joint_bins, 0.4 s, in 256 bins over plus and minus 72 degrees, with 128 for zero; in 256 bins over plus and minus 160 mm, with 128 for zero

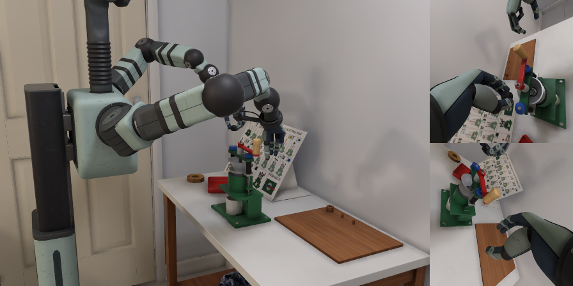R joints 128 55 65 109 52 -12 -69, 506 -192 278, -1 1 -100, 76 66 0, 42, tips 13 12 104, 20 66 105, 5 67 105, -8 34 55. L joints 134 29 64 106 47 -11 -43, 504 49 317, 0 1 -100, -78 62 1, 14, tips 12 -23 104, 20 -49 105, 5 -51 105, -9 -36 47. Torso joints 708. Base. Camera -132 -1227 609, 39 89 -24, 92 -40 0

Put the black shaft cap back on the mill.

128 128 128 128 128 128 128 133 128 128 128 128 128 128 128 128 128 128 128 128 122 119 127 124 124 133 131 1 128 128 128 128 128 128 128 128 128 128 128 128 128 128 128 128
